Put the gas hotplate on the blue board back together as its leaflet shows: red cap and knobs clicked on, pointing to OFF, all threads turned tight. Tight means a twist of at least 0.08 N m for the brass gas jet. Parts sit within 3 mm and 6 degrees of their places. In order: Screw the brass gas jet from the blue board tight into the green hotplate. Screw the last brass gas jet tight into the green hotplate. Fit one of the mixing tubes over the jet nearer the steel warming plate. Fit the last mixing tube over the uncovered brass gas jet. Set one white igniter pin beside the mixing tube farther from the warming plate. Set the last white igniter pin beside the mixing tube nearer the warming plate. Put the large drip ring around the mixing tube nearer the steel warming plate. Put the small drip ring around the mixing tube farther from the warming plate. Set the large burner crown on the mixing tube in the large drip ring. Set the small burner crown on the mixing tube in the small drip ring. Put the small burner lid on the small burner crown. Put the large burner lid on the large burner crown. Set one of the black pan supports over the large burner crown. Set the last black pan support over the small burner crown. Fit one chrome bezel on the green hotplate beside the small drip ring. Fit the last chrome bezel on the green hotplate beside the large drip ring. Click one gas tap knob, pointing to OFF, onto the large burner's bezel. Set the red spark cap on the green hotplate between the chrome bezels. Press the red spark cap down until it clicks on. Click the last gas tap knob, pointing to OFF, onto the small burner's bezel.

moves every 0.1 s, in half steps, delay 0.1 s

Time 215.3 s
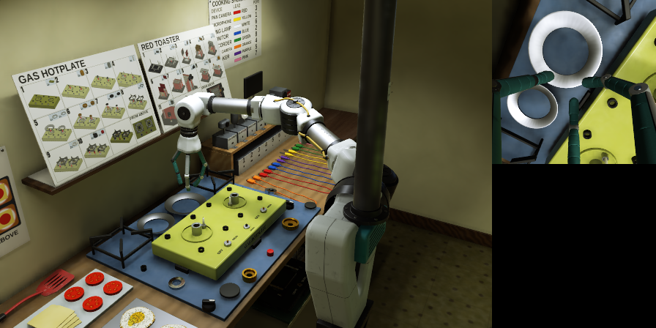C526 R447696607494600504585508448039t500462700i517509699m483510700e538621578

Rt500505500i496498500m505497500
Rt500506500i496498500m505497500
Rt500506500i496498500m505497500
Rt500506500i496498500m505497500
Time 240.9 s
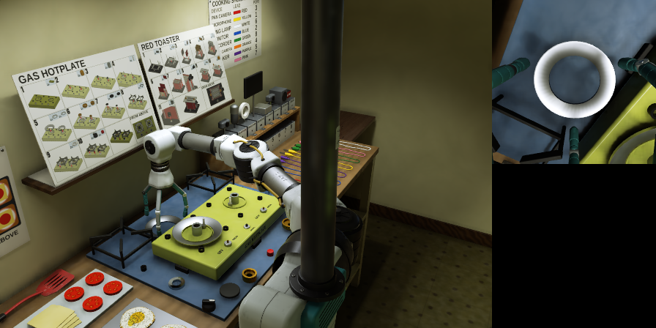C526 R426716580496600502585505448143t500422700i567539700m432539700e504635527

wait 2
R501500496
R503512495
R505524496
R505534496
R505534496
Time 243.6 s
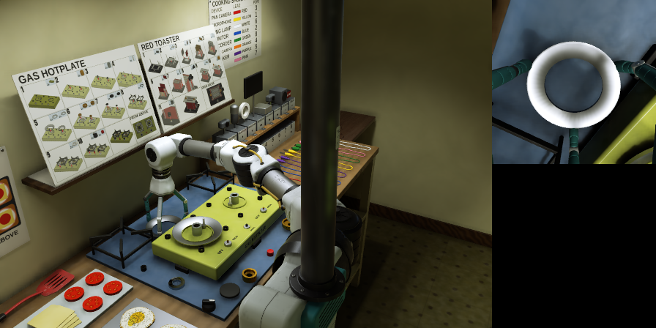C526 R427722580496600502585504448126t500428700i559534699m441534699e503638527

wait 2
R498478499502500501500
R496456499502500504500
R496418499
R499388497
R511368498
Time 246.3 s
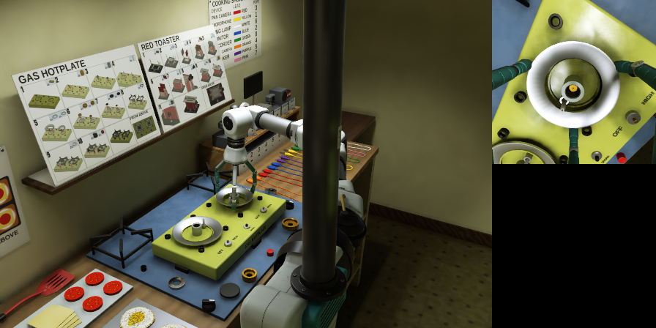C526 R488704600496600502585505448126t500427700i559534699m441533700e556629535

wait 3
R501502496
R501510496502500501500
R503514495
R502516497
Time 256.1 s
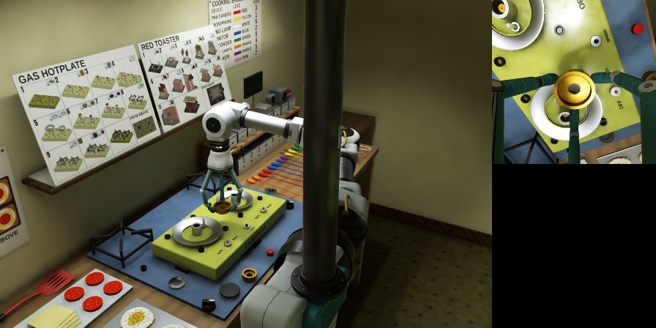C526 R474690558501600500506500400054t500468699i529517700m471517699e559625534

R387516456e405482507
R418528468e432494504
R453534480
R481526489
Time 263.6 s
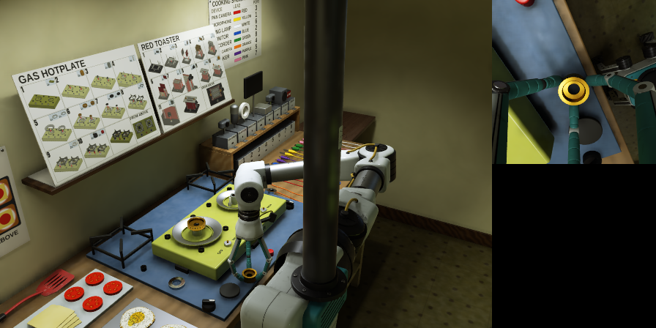C526 R500721514500600500506500400039t500474699i522513699m477513699e587637525

R499398502
R500372507500502500500
R496362527
R495366550
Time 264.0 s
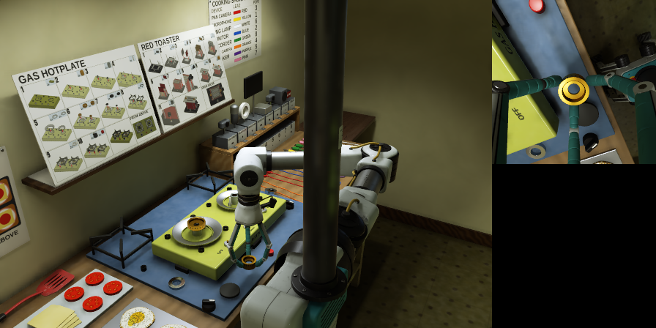C526 R500704516500600500505500400039t500474699i522513699m477513699e588635525

R489388582500504500500
R485414609
R482446628500506500500
R481470640500506500500m510493497
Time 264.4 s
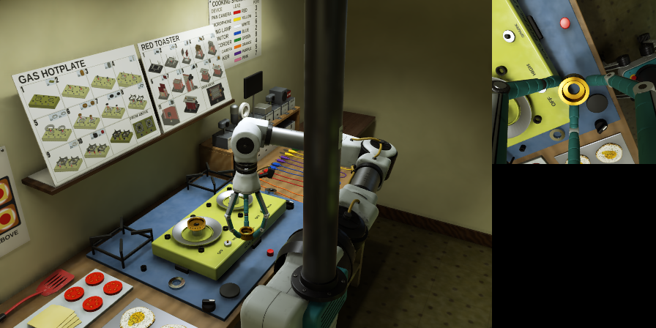C526 R498689531500600499503500400039t500474699i522512699m477513699e585633527

R480486644501508498500
R481494647503508499500
R481496647
R481496647502506501500
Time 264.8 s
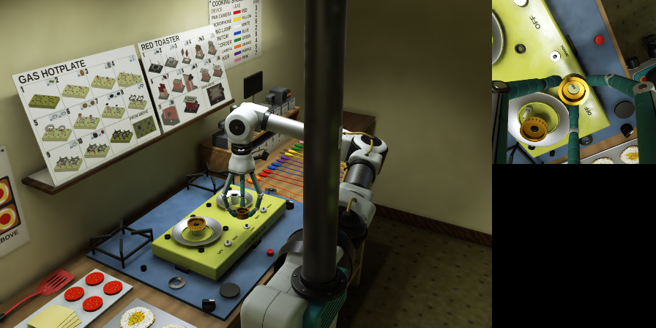C526 R495687551500600499500499400039t500474699i522512699m477513699e580632529

R479496646502506501500
R479496646503508499500
R479496646504508501500
R480500644
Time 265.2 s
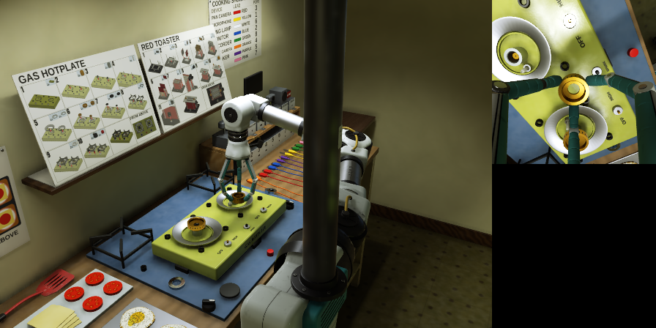C526 R491688577500600498496498400039t500474699i522512699m477513699e567629533

R482514636504506501500
R484532618
R489546582503504499500
R494546547
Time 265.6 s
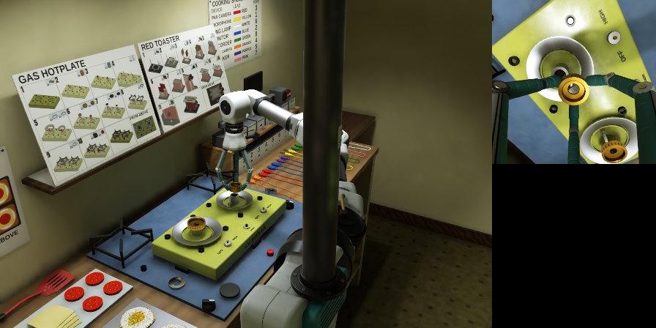C526 R489691595500600499493499400039t500474699i522512699m477513699e556628535

R499534516
R501516503
Re497478498
Rm509492497
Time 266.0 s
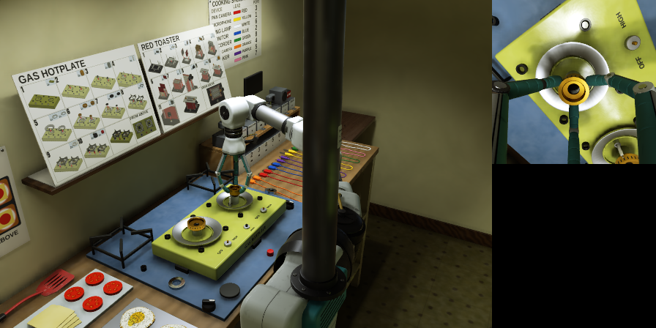C526 R488696600500600499493499400039t500474699i522512699m477513699e551629535

hold
hold
hold
hold
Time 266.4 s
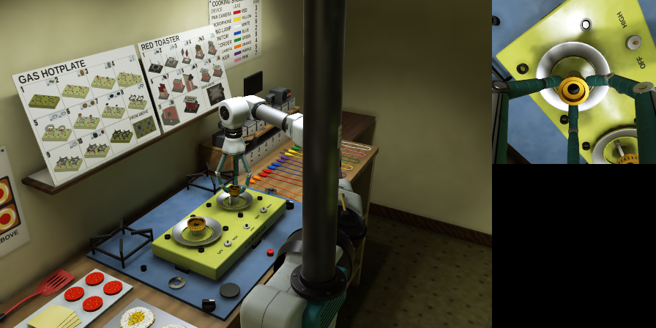C526 R488696600500600500492500400039t500474699i522513699m477512699e551626535

R499504494
R500512493503500499500m510494498
R500520493
R501522496
R501514496
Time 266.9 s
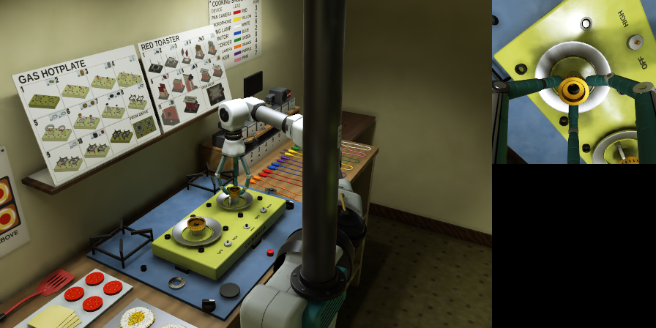C526 R488698600500600501492501400039t500474699i522513699m477513700e552627535

hold
hold
hold
hold
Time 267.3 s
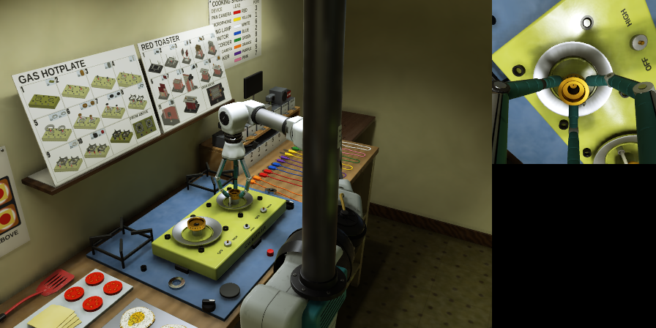C526 R488700600500600501492501400039t500474699i522513699m477513700e552627535

Ri492494498m511493497
R501498496t500506498i494495498m508495497
Rt500502499i498498499m503498499
Rt500499500i500501500m499500500
Rt500499500i501501500m498501500
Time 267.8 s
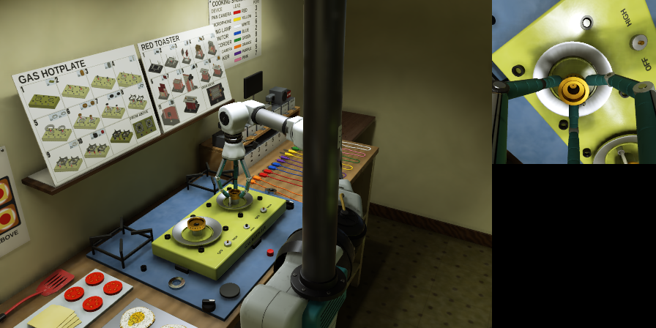C526 R488700600500600501492501400040t500473699i523512699m477513699e552627535

Rt500498500i501501500m498501500
Rt500498500i502501500m498501500
Rt500496500i504503500m496502500
Ri504503500
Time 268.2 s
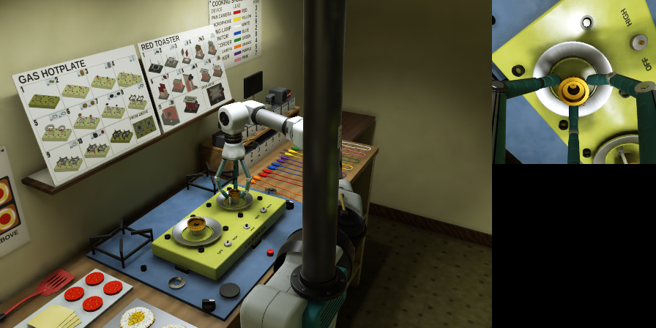C526 R488701600500600501492501400047t500470699i525515699m473515700e552627535

Ri503502500m498502500
hold
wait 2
R508470498t500498500i502501500m499501500
R522448500
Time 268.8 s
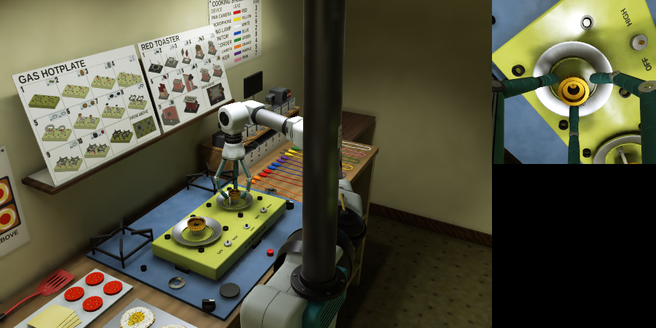C526 R488700600500600501492501400053t500467699i528517699m471517700e552627535

R558440508500498500500
R596450513500496500500
R627470520500494500500
R642484523500492500500
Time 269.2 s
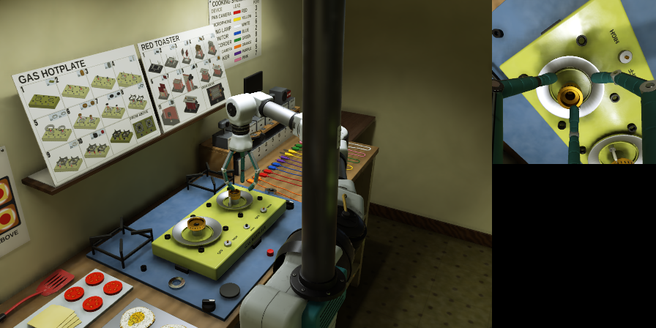C526 R499692602500600501494501400056t500466699i530517699m471517700e560626534

R648492525500492500500
R648496525498492499500
R649496523498492499500
R648498525498492499500
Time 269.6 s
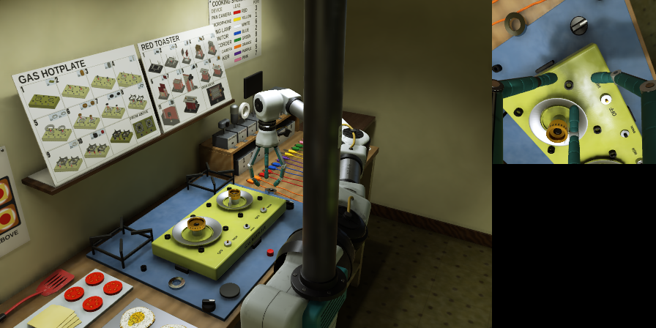C526 R522692607500600500498500400056t500466699i530517699m471517700e572629531

R649502523500492500500
R647510524500492500500
R638532522500492500500
R624558518
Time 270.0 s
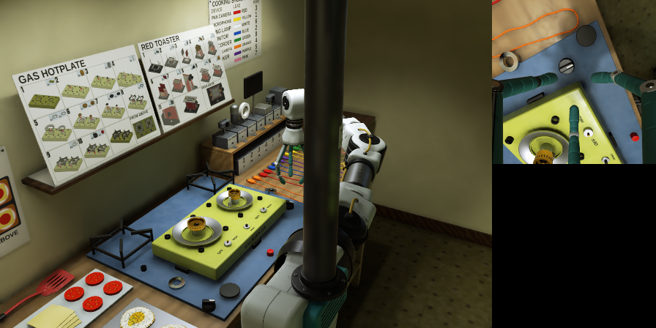C526 R545694611499600500503500400056t500466699i530517699m471517700e581632528

R596588513501494498500
R566604507
R539596503
R518574498
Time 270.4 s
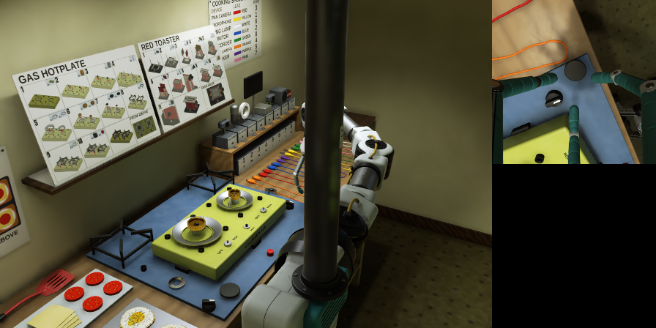C526 R557708613500600500505500400056t500466699i530517699m471517700e585635527

R507544497
hold
hold
hold
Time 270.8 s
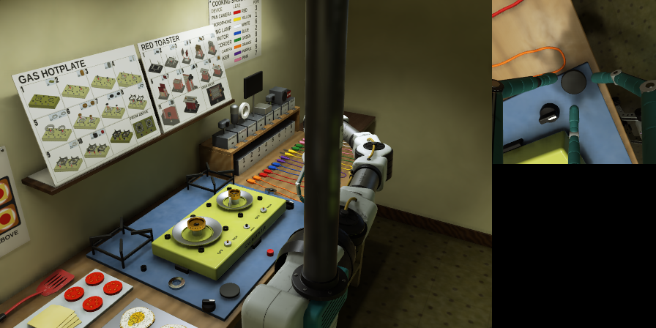C526 R558714614500600500505500400056t500466699i530517699m471517700e585636527

hold
R498514492
R498532492
R498544492
R500540493
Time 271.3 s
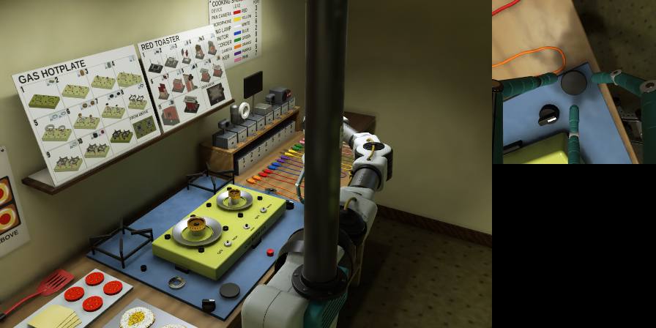C526 R558716614500600500505500400056t500466699i530517699m471517700e585636527

R499526494
hold
hold
Rt500502500i498499500m502498500
